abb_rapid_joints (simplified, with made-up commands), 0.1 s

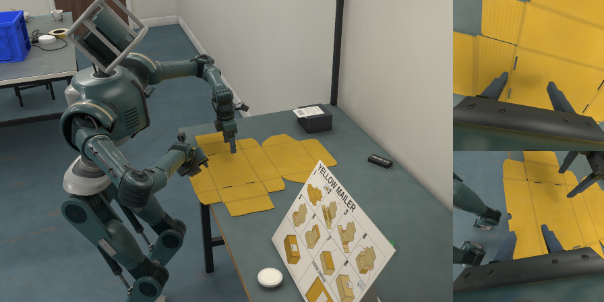R joints 77 46 -100 129 -108 39 -40, 329 -3 65, 5 68 -73, 81 40 43, 52. L joints 75 51 -85 118 -105 89 94, 407 199 56, 7 3 -100, 46 -89 1, 80. Torso joints 368. Base. Camera 788 -1571 1090, -19 84 -51, 98 19 -4
T_ROB_R: MoveAbsJ [77.4,45.6,-99.5,128.7,-108.3,38.5,-39.9], v10, fine, tool0;
T_ROB_R: g_MoveTo 51.9;
T_ROB_L: MoveAbsJ [75.5,51.5,-84.5,118.0,-105.3,88.8,93.8], v10, fine, tool0;
T_ROB_L: g_MoveTo 80.4;
Set_torso [367.9];
Set_base [0.0,0.0,0.0];

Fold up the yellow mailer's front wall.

T_ROB_R: MoveAbsJ [77.0,46.0,-99.5,129.1,-108.3,37.9,-40.3], v50, fine, tool0;
T_ROB_L: MoveAbsJ [75.5,51.5,-84.6,118.0,-105.3,88.8,93.8], v10, fine, tool0;
